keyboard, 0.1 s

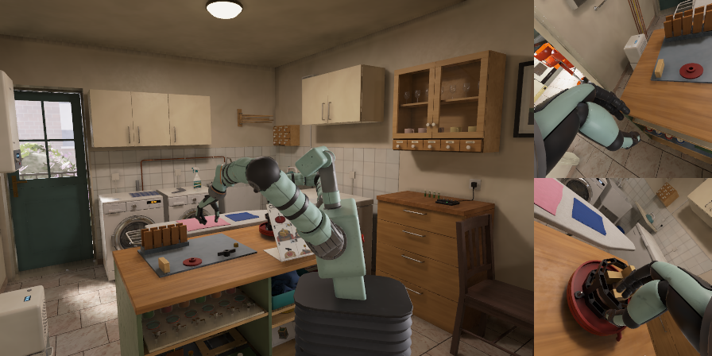R 11 400 1849, 1 99 12, 14 -12 98, 30, tips 12 18 104, 18 60 105, 4 61 105. L -218 305 1178, 13 96 24, 99 -12 -9, 30, tips 12 -18 104, 18 -60 105, 3 -61 105. Base. Camera 1474, 0 12 99, 100 1 0

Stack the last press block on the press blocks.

R> a9 f2 s14 q4
